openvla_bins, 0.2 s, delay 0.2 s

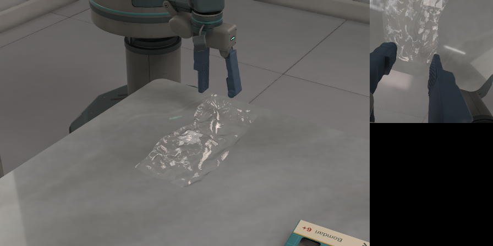R 46 -81 1331, 0 86 51, -86 -26 43, 60. Camera 1127, 0 -86 -51

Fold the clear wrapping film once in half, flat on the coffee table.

129 133 130 130 131 132 142
